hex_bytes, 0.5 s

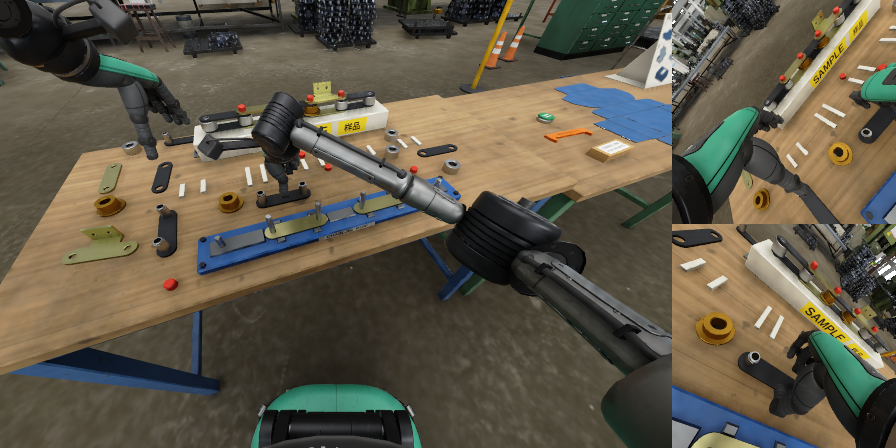R -129 347 404, 0 100 1, -33 -1 94, 29, tips 16 16 107, 16 77 108, 6 44 74, -10 40 66, -22 39 60. L -307 210 387, -1 100 1, 0 1 -100, 96, tips 15 12 123, 21 -106 124, 4 -106 125, -13 -107 122, -28 -104 102. Base. Head 0 40. Camera 390, 0 77 64, 100 0 0

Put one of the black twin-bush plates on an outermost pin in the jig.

8058099007F881B800B18800800800800800800800800800800800800800800800800800800800800800000800800800800800800800800800800800800800800800800800800800800
